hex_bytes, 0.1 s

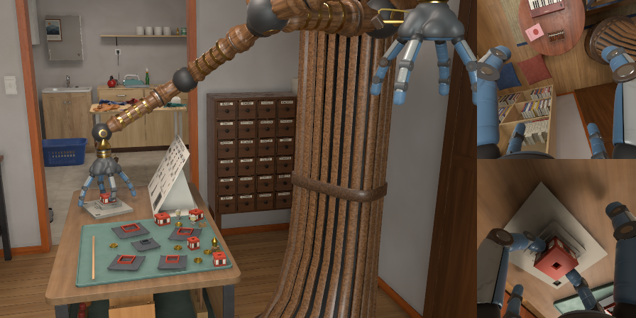R -552 674 1912, 4 100 -6, 57 -8 -82, 55, tips 0 -39 170, 116 0 177, 0 37 166, -116 0 177. L 393 114 1006, 0 100 0, -72 0 70, 195, tips 0 110 179, 110 0 179, 0 -110 179, -110 0 179. Base. Camera 721, 0 25 97, 100 -1 0

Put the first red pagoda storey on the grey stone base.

800800800800800800B098008008008528007CB8007F37F57D28007DF800800800800800800000800800800800800800800800800800800800800800800
